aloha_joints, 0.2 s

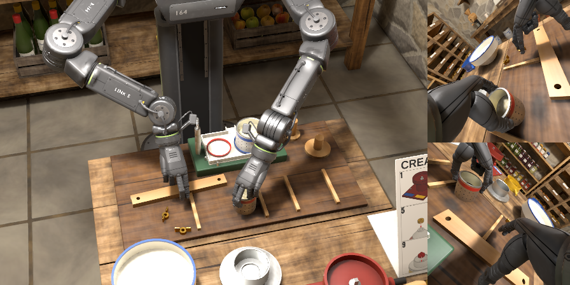R joints 84 42 -111 100 45 -52 75, 553 -158 62, -7 0 -100, 99 8 -7, 81, tips 13 -11 103, 20 89 104, 5 89 105, -9 33 55, -18 33 50. L joints 82 14 -110 60 98 -30 -5, 635 0 62, 1 0 -100, -65 76 0, 55, tips 14 -8 105, 19 -77 107, 5 -74 105, -9 -34 53, -18 -33 48. Torso joints 682. Base. Camera 1569 -291 1258, -68 15 -72, 22 98 0
[1.434, 0.243, -1.918, 1.043, 1.702, -0.525, -0.092, 0.68, 0.014, -0.008, 0.105, 0.019, -0.077, 0.107, 0.005, -0.074, 0.105, -0.009, -0.034, 0.053, -0.018, -0.033, 0.048, 1.467, 0.735, -1.934, 1.752, 0.793, -0.913, 1.308, 1.00, 0.013, -0.011, 0.103, 0.020, 0.089, 0.104, 0.005, 0.089, 0.105, -0.009, 0.033, 0.055, -0.018, 0.033, 0.050, 0.682, 0.000, 0.000, 0.000]

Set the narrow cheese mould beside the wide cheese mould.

[1.434, 0.243, -1.918, 1.043, 1.702, -0.525, -0.092, 0.49, 0.014, -0.030, 0.102, 0.019, -0.073, 0.108, 0.005, -0.057, 0.102, -0.009, -0.034, 0.051, -0.018, -0.033, 0.046, 1.467, 0.735, -1.934, 1.752, 0.793, -0.913, 1.308, 1.00, 0.013, -0.011, 0.103, 0.020, 0.089, 0.104, 0.005, 0.090, 0.105, -0.009, 0.033, 0.055, -0.017, 0.032, 0.051, 0.682, 0.000, 0.000, 0.000]
